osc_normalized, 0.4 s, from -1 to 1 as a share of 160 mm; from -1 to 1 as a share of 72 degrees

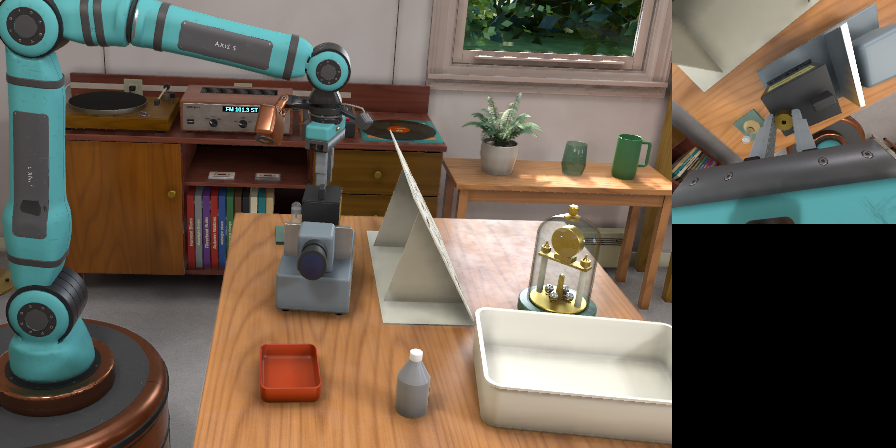R 608 191 200, 0 0 -100, 1 -100 0, 23. Camera 1094 -1246 725, -28 88 -38, 95 32 5

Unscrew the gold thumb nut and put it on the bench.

[-0.003, 0.003, 0.011, 0.000, 0.000, 0.011, 0.72]
